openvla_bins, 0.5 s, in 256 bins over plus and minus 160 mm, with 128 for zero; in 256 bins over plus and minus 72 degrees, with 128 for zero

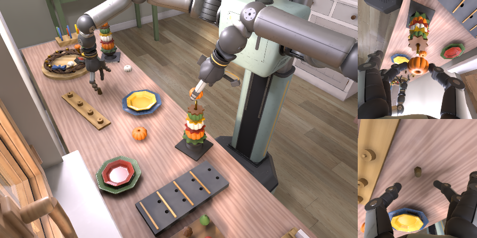R -405 -186 1327, 3 73 68, 13 -68 72, 70, tips 0 -45 145, 23 102 129, 0 43 147, -23 101 131. L 65 -95 905, -37 53 76, -45 61 -65, 41, tips 0 32 145, 23 -78 145, 0 -27 146, -23 -78 145. Base. Camera 839, -1 -73 -68

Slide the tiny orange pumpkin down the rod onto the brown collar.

121 126 134 129 126 127 143 128 128 128 128 128 128 128 128 128 128 128 128 128 128 128 128 128 128 53 128 128 128 128 128 128 128 128 128 128 128 128 128 128 128
